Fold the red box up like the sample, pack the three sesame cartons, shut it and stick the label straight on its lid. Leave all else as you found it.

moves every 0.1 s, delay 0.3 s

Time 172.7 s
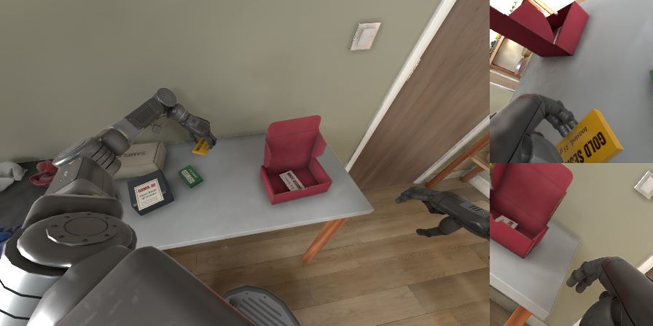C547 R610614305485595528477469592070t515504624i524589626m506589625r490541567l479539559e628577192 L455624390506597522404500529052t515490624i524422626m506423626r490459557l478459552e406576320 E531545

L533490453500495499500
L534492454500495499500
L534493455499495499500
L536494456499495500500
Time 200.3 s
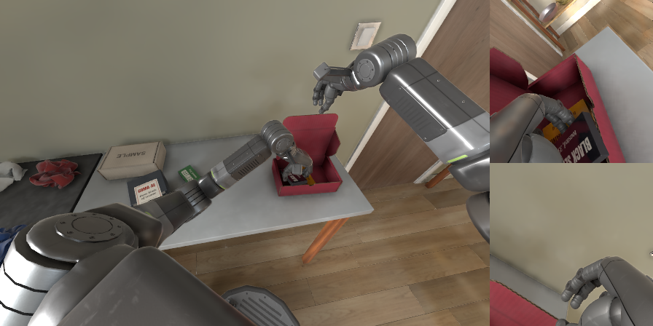C547 R556573375498598520491479597020t515529625i524565625m506564626r490541566l479539559e590553272 L542628349492600503405493471053t515488624i524420626m506420626r490460566l478461560e458611314 E531545

Lt501487499i499504500m500505499
Li499507500m500507499r500500497
Lt500488499m500508499r500500497l501499497
hold
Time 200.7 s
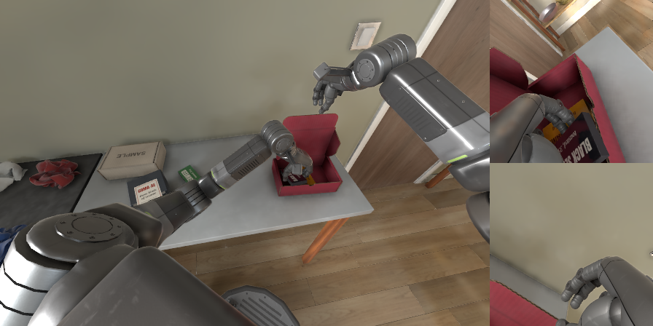C547 R556573375498598520491479597020t515529625i524565625m506564626r490541566l479539559e590553272 L542628349492600503405493471053t515488625i524420625m506419625r490460565l479461559e458611314 E531545

Lr500500497
L500497500501500500500r500500497l500500498
L501494501502500500500
L504494504506501500500
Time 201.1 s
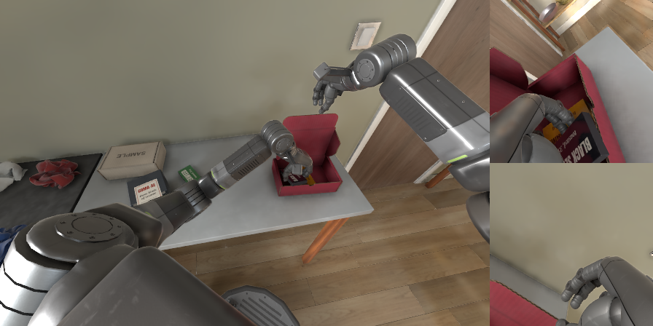C547 R556573375498598520491479597020t515529625i524565625m506564626r490541566l479539559e590553272 L542628349492600503405493471052t515487625i523421625m507420626r491460561l479460555e458611314 E531545

L509498505511502500500r499499498l500499498
L514502505515502500500
L518504504517502500500
L519506503516502501500
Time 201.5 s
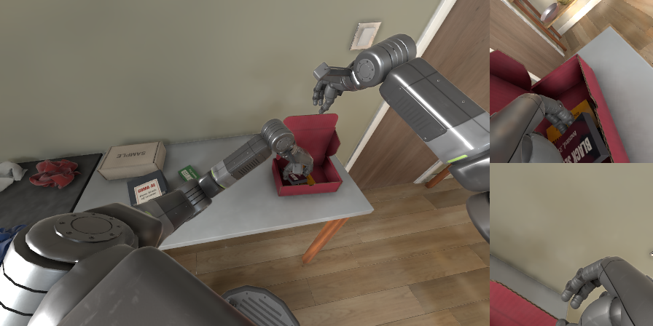C547 R556573375498598520491479597020t515529625i524565625m506564626r490541566l479539559e591553272 L542627351492599507404494471052t515487625i523421625m507420626r491460558l479460553e459611315 E531545

L520508503516502503500r500498499l500499499
L516506502512502503500
L509503500
L502500499502501500500
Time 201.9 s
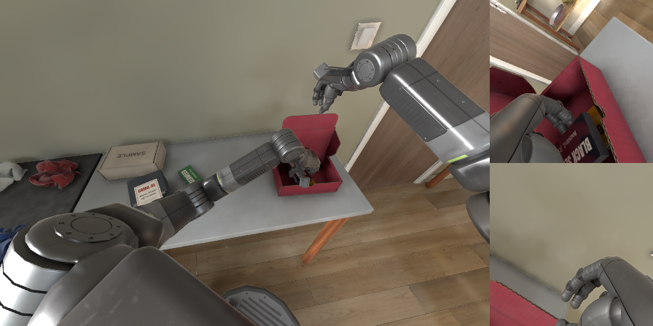C547 R556573375498598520491479597020t515529625i524565625m506564626r490541566l479539559e590553272 L549629354492596528404499473052t515487625i523421625m507420626r490459557l479459551e461611314 E531545

hold
hold
hold
hold
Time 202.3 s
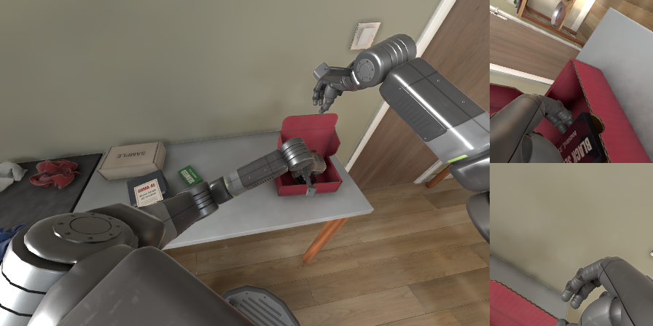C547 R556573375498598520491479597020t515529625i524565625m506564626r490541566l479539559e590553272 L553631355490592538403499475052t515487625i523421625m507420626r490457556l478458551e464611313 E531545

L500502499
L501505499
L501507499
L501505499
L501503499
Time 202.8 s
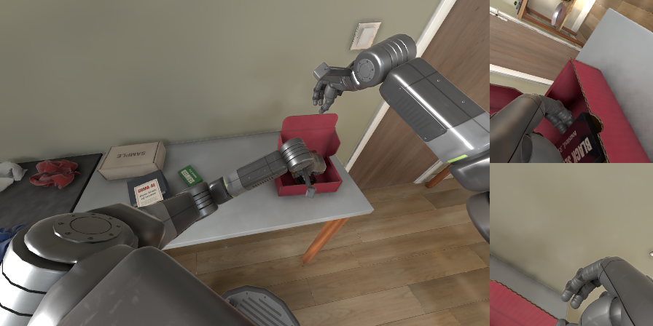C547 R556573375498598520491479597020t515529625i524565625m506564626r490541566l479539559e590553272 L553631355490592539403500475052t515487625i523421625m507420626r490457556l478458551e464612313 E531545

hold
hold
hold
Lt500494500i500503500m500503500
